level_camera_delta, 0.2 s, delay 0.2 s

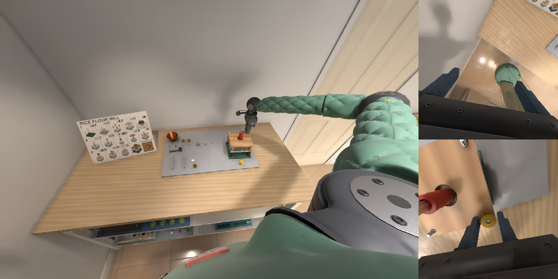R 273 657 752, 0 100 0, -2 0 100, 35. L -731 179 148, 0 100 0, 90 0 44, 110. Base. Head -26 45. Camera 813, 0 71 71, 100 0 0

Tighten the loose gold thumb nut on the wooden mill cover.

R500500499500403500500 L500500500500500500500 B500500500
